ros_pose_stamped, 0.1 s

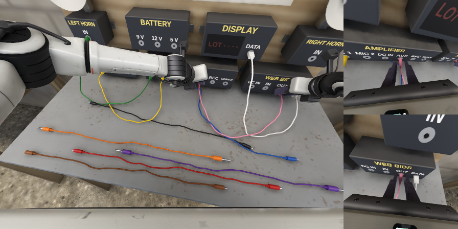R 566 -461 61, 63 -11 -76, -18 -98 -1, 27. L 621 -118 64, 58 -42 -70, -16 -90 41, 28. Base. Head 0 54. Camera 144 0 479, 59 0 -81, 0 -100 0
right_pose: {position: {x: 0.5657, y: -0.4609, z: 0.0613}, orientation: {x: 0.935, y: -0.085, z: 0.342, w: 0.028}}
right_gripper: {position: 0.0271}
left_pose: {position: {x: 0.6209, y: -0.1176, z: 0.0641}, orientation: {x: 0.922, y: -0.010, z: 0.317, w: 0.224}}
left_gripper: {position: 0.0275}
base: {forward: 0.0000, left: 0.0000, turn_left: 0.000}
head: {pan: -0.002, tilt: 0.936}

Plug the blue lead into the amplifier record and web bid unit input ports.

right_pose: {position: {x: 0.5462, y: -0.4548, z: 0.0791}, orientation: {x: 0.935, y: -0.094, z: 0.341, w: 0.031}}
right_gripper: {position: 0.0301}
left_pose: {position: {x: 0.6028, y: -0.1049, z: 0.0808}, orientation: {x: 0.922, y: -0.009, z: 0.317, w: 0.221}}
